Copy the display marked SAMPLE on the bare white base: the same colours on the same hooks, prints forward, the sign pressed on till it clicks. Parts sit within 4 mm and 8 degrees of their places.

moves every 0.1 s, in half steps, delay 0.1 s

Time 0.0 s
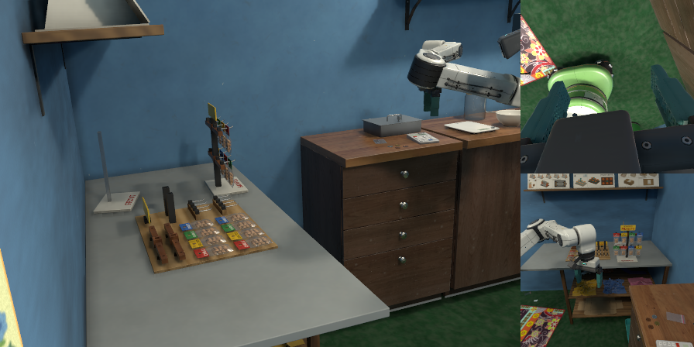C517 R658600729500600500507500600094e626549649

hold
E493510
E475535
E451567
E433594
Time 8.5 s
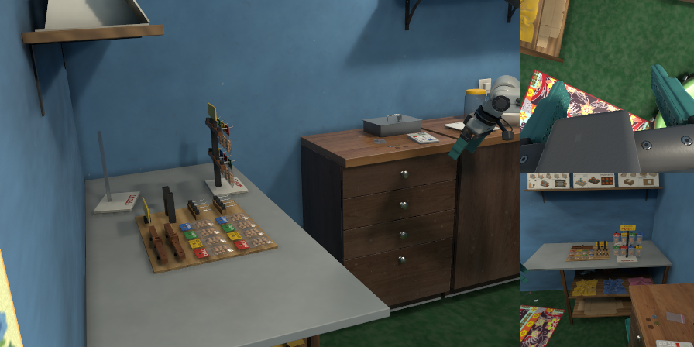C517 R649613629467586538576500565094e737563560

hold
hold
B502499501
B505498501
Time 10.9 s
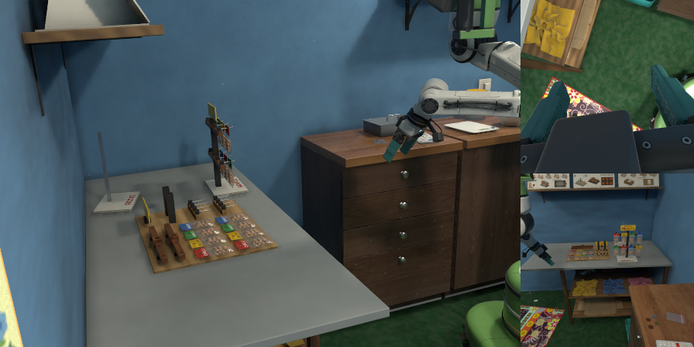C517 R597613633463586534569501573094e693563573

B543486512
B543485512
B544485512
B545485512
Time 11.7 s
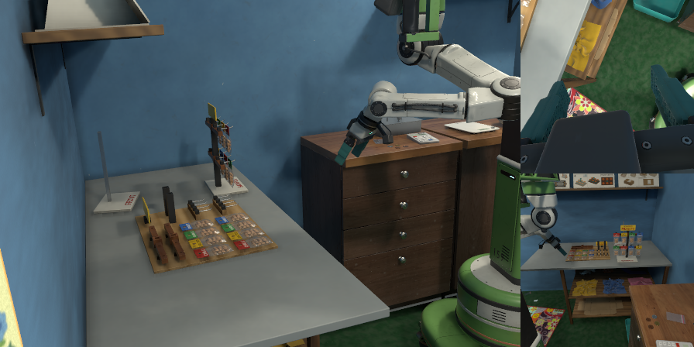C517 R559613633461586531563500578094e659563580

B546485513
B546485513
B546484513
B546484513
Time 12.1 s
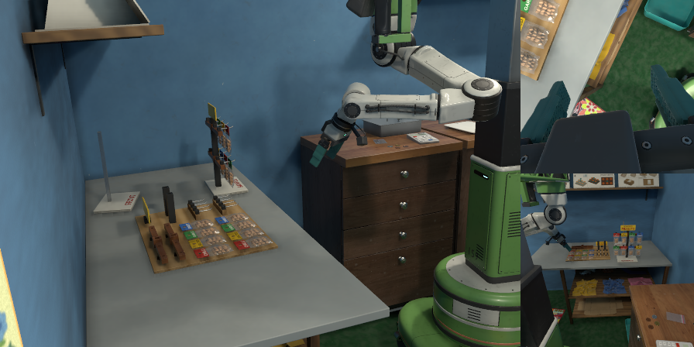C517 R539613632459586530560500580094e641563583

B545485512
B544486512
B544485512
B543485512
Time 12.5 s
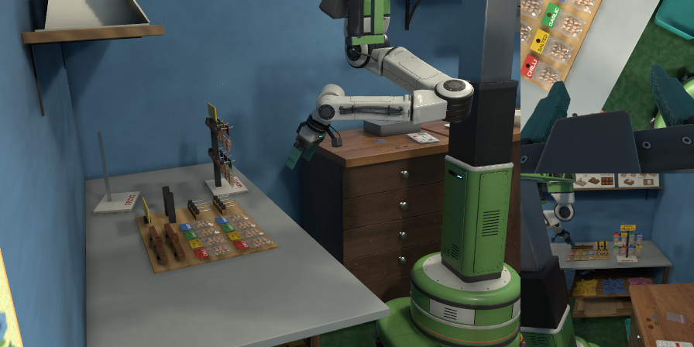C517 R520613630458586528556501583094e624563585

B542486512
B541486511
B540487511
B539487510
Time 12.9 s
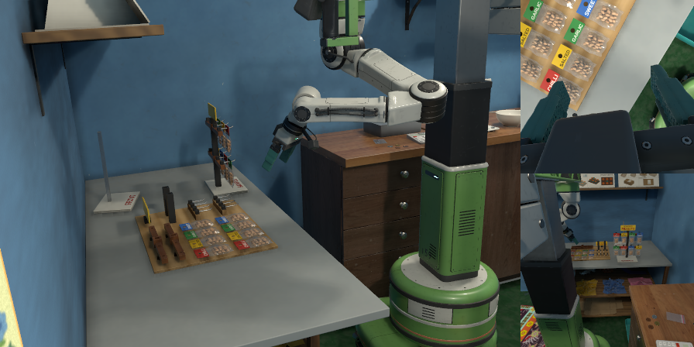C517 R502613627457586527553500584094e607563587

B537487510
B536488510
B534489509
B532489509
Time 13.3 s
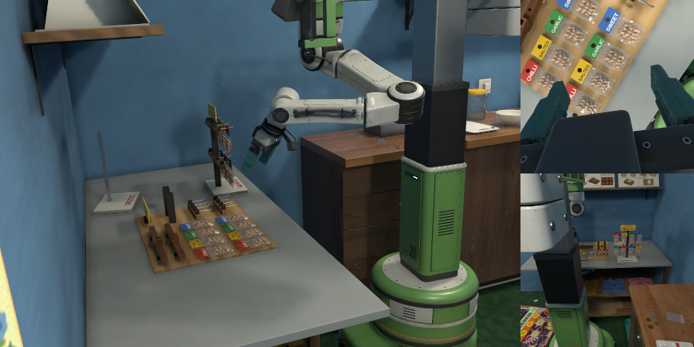C517 R486613625456586525551500586094e593563588

B531489509
B529490508
B527491507
B525491507
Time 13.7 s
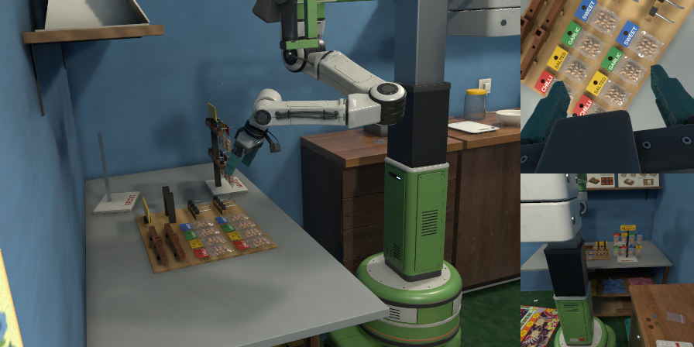C517 R473613622456586524549500587094e580563588

B524492507
B522493506
B519494505
B516494504
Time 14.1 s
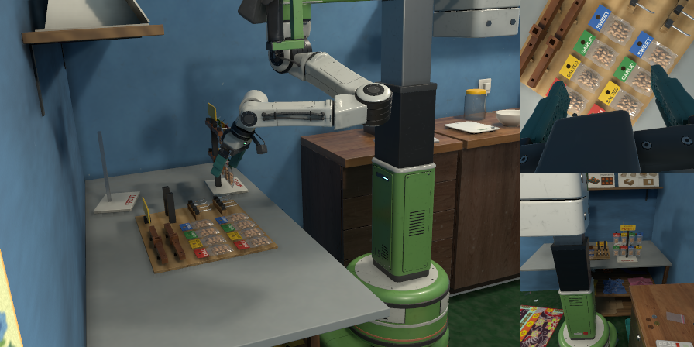C517 R463613620455586523547500588094e571563588

B514495504
B513496504
B510496503
B508497502
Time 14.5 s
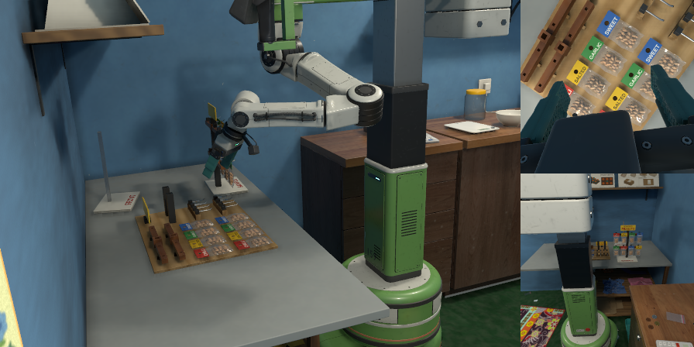C517 R458613618455586523546500589094e565563587

B506498501
hold
hold
hold
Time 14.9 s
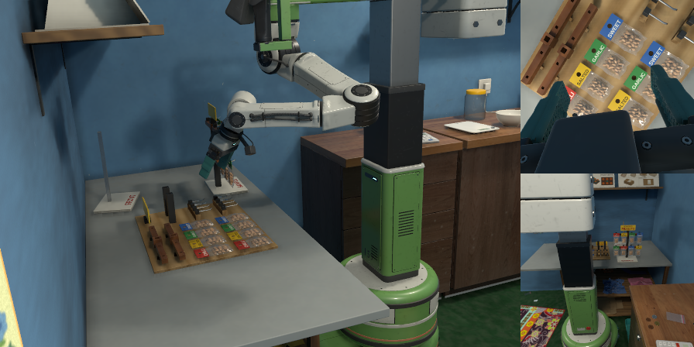C517 R456613618455586522545501589094e563563587

hold
hold
R481494506499492498460
R456490513500484494460
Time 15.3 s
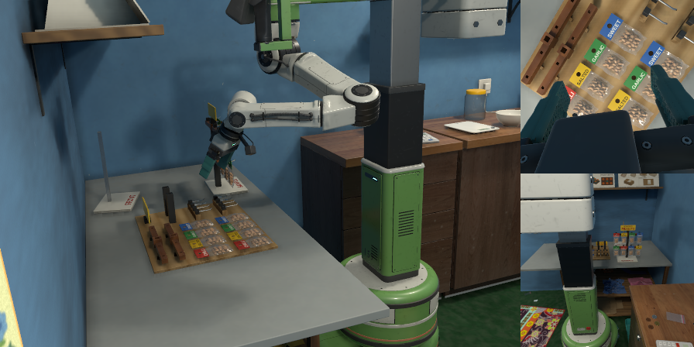C517 R456613618455587522545500589094e563563587

R431484521498476490460
R415480525497470488500
R408482535496466489460
R415490545494464491462
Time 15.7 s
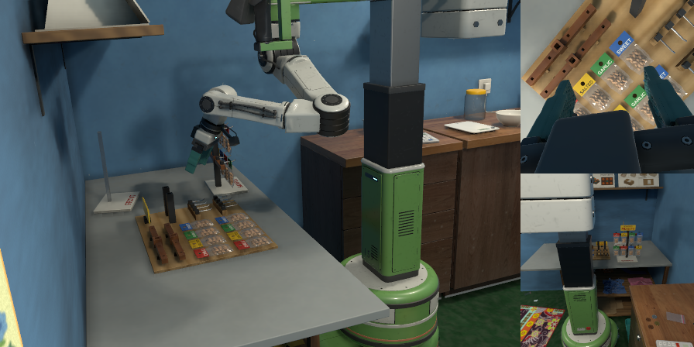C517 R440610623458590513527499596075e541567577

R433506564495462498500
R454522579493462505500
R475540588492466512500
R487554585490470519500
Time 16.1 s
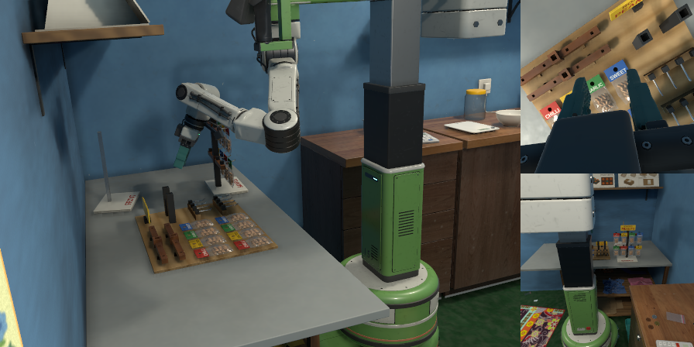C517 R427612637457590497500504600042e508575576

R491568573493472525500
R489576558496474527500e491568553
R488584539497478531500e514550540
R487588527498482533500
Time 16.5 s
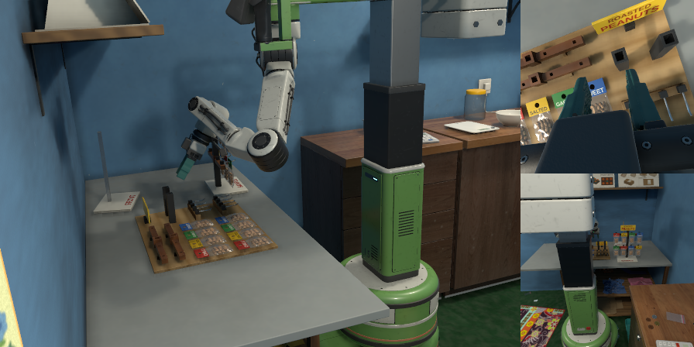C517 R424627651443581483479506598042e499591588

R485588517498484533500
R481582512499486529500
R480562504499492518500
R480540497499496509500
